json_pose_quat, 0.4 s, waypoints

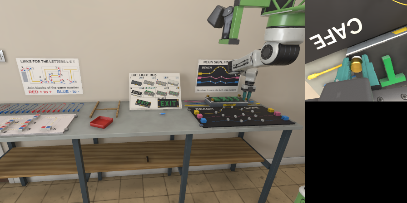R 865 -298 67, 0 0 -100, 19 98 0, 24. Base. Camera -380 633 537, 93 -10 -36, -10 -100 2
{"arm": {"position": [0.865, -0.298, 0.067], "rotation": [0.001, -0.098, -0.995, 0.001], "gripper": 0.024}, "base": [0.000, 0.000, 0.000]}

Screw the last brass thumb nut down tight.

{"arm": {"position": [0.866, -0.297, 0.066], "rotation": [-0.001, -0.114, -0.993, -0.001], "gripper": 0.039}}
